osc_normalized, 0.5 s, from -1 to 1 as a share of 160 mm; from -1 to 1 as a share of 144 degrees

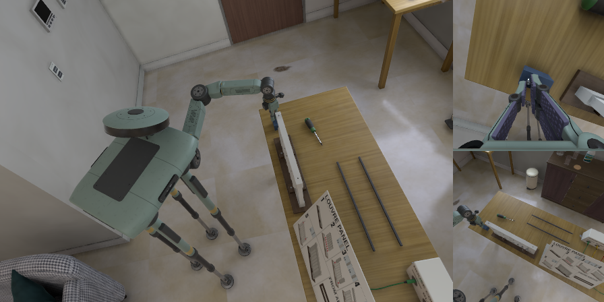R 724 -233 872, 0 0 -100, -53 -85 0, 7. Base. Camera -238 -848 2170, 40 47 -79, 47 -84 -26

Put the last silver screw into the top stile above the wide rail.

[-0.003, -0.015, 0.268, -0.008, -0.004, 0.005, 0.92, 0.000, 0.000, 0.000]
